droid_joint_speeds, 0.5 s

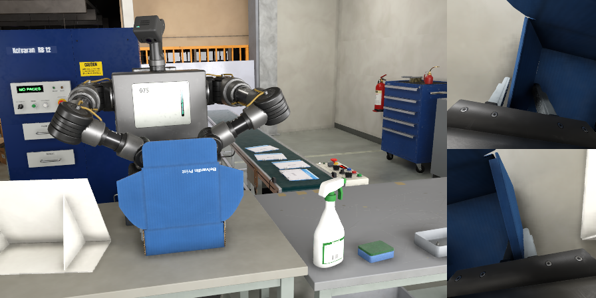R joints 87 10 -121 114 -66 -28 18, 432 -112 60, 23 -2 -97, -8 -100 0, 9. L joints 88 14 -119 114 -64 -28 3, 455 114 77, 26 -3 -97, -10 -100 0, 48. Torso joints 704. Base. Camera 1646 -158 626, -94 25 -23, 26 97 -3

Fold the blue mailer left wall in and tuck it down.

[0.00, 0.00, 0.00, 0.00, 0.00, 0.00, 0.00, 0.93, -0.03, 0.07, -0.02, -0.01, 0.04, -0.03, -0.09, 0.56, 0.000, 0.000, 0.000, 0.000]
